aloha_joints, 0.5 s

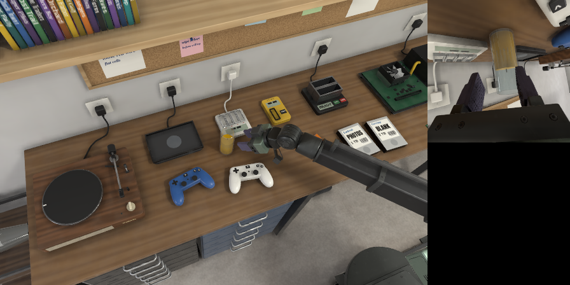R joints -40 156 156 5 -40 -6, 695 557 102, 55 54 -64, -70 72 0, 51. Torso joints 550. Base. Camera 206 879 1018, 48 -19 -85, -35 -94 2
[-0.701, 0.156, 0.156, 0.085, -0.699, -0.110, 0.54, 0.550, 0.000, 0.000, 0.000]

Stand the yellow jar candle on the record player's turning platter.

[-0.706, 0.168, 0.168, 0.148, -0.705, -0.195, 1.00, 0.549, 0.000, 0.000, 0.000]
